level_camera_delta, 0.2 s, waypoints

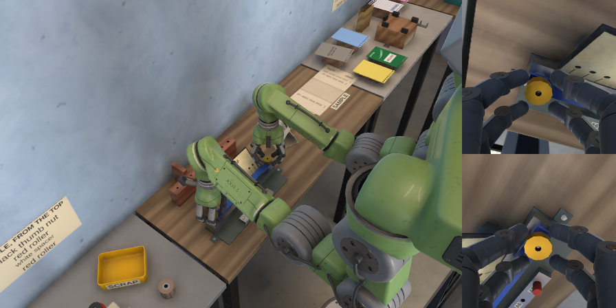R 70 1002 889, 0 100 0, 100 0 -6, 20, tips 18 -18 147, 18 18 147, -18 18 147, -18 -18 147. L -100 1002 680, 0 100 -1, 36 1 93, 20, tips 18 18 147, 18 -18 147, -18 -18 146, -18 18 147. Base. Camera 1078, -4 74 67, 100 5 0

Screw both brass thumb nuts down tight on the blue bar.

R499502500501456500490t500506500i500495500m500495500r500505500 L500503500500485500490t500495500i500505500m500505500r500495500 B500500500
